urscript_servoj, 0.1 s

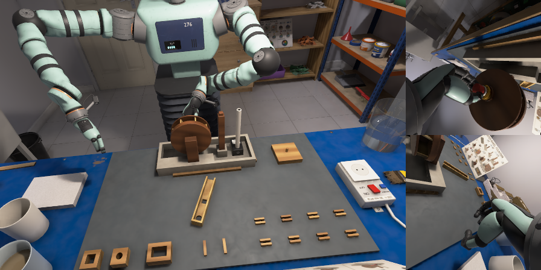R joints 96 84 -115 108 97 -20 12, 499 -300 150, 0 0 -100, 82 57 0, 21, tips 13 16 91, 14 62 91, 5 37 62. L joints 81 28 -118 129 11 -110 38, 383 5 134, 100 0 1, -1 87 50, 15, tips 13 -26 104, 18 -54 105, 4 -52 105. Torso joints 252. Base. Camera 1053 46 650, -75 0 -66, 7 100 -7
servoj([1.6794, 1.4576, -2.0087, 1.8774, 1.6912, -0.3559, 0.2073]) # right
rq_move(189) # right
set_thumb([0.013, 0.016, 0.091]) # right
set_index([0.014, 0.062, 0.091]) # right
set_middle([0.005, 0.037, 0.062]) # right
servoj([1.4094, 0.4825, -2.0634, 2.2438, 0.1841, -1.9128, 0.6617]) # left
rq_move(209) # left
set_thumb([0.013, -0.026, 0.104]) # left
set_index([0.018, -0.054, 0.105]) # left
set_middle([0.004, -0.052, 0.105]) # left
set_torso([0.252])
set_base([0.000, 0.000, 0.0000])

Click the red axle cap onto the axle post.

servoj([1.6787, 1.4571, -2.0086, 1.8767, 1.6919, -0.3553, 0.2063]) # right
rq_move(188) # right
servoj([1.4321, 0.4831, -2.0745, 2.2367, 0.1883, -1.8992, 0.6784]) # left
rq_move(254) # left
set_thumb([0.014, -0.043, 0.098]) # left
set_index([0.017, -0.042, 0.101]) # left
set_middle([0.004, -0.048, 0.103]) # left
